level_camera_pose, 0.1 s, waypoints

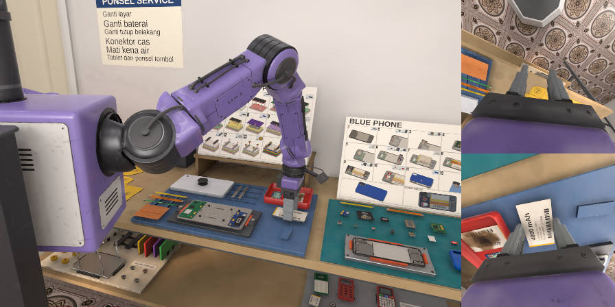R 189 495 921, 0 100 0, -38 0 -92, 57. L -452 386 852, 0 100 0, -100 0 2, 40. Camera 527, 0 32 95, 100 -1 0
R547624480500600500462500408057 L387596463500600500400500502040

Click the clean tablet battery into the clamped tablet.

R546621480500600500462500408047 L387597463500600500400500502040
